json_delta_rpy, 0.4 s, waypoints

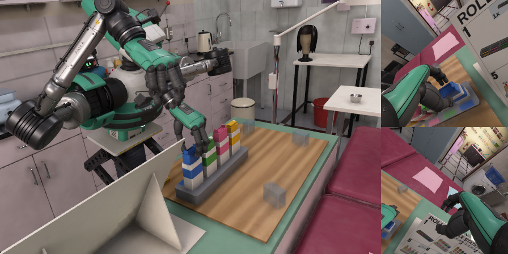R 522 -281 359, 1 0 -100, 100 -1 1, 38, tips 15 20 125, 24 73 125, 6 73 126, -10 41 66, -21 39 59. L 477 -156 162, 1 -1 -100, -100 -1 -1, 38, tips 15 -20 124, 23 -73 125, 6 -73 125, -10 -41 60, -22 -41 54. Base. Camera 929 -701 546, -58 71 -40, 79 60 -9

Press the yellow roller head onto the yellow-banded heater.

{"right": {"position": {"x": 0.0, "y": 0.1, "z": 0.0}, "grip": 0.39, "thumb": {"thumb_x": 0.1, "thumb_y": 0.2, "thumb_z": 0.0}, "middle": {"middle_x": 0.0, "middle_y": -0.1, "middle_z": 0.0}, "ring": {"ring_x": 0.0, "ring_y": 0.1, "ring_z": -0.3}, "little": {"little_x": 0.1, "little_y": -0.7, "little_z": 0.5}}, "left": {"position": {"x": -0.6, "y": -0.8, "z": 49.8}, "grip": 0.41, "thumb": {"thumb_x": 0.1, "thumb_y": 0.8, "thumb_z": 0.0}, "index": {"index_x": 0.0, "index_y": -0.3, "index_z": 0.0}, "middle": {"middle_x": 0.0, "middle_y": -1.0, "middle_z": 0.2}, "ring": {"ring_x": 0.0, "ring_y": 0.6, "ring_z": 6.2}, "little": {"little_x": 1.1, "little_y": 0.6, "little_z": 4.6}}}
